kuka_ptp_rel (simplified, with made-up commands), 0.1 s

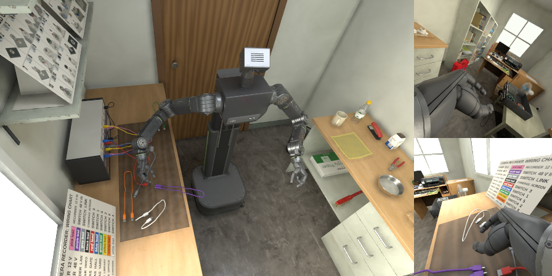R joints -50 31 57 101 99 -48 2, 266 -550 132, 47 53 -71, 74 -67 0, 13, tips 13 21 105, 13 57 105, 5 36 62, -8 34 56, -18 33 50. L joints -1 47 -22 128 3 -43 125, 501 181 202, 56 -74 -37, -76 -64 11, 13, tips 13 -21 104, 13 -57 105, 5 -36 63, -8 -34 55, -18 -33 50. Torso joints 809. Base. Camera 970 -521 1282, -61 23 -76, 26 96 8

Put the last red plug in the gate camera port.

R: PTP_REL {A1 1.30, A2 1.29, A3 0.55, A4 -5.62, A5 1.76, A6 -3.69, A7 -5.58}
R: GRIP(13.2)
L: GRIP(13.3)
